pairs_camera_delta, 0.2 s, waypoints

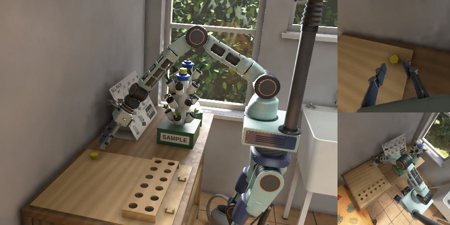R -299 134 1551, -59 80 13, -29 -36 89, 53. Base. Camera 790, 5 -93 -36

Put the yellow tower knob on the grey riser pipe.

position x=-7 y=+9 z=+3 | base forward=+0 left=+0 turn_left=+0.0
